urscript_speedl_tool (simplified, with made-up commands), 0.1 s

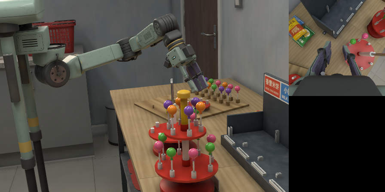R 162 345 1270, 39 84 -38, -69 -1 -73, 34. Base. Camera 544, -2 28 96, 100 6 0

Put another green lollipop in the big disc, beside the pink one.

speedl(in_tool([-0.060, -0.222, -0.065, 0.33, -0.02, -0.52]), a=5)
rq_move(182)
set_base([0.000, 0.000, 0.00])
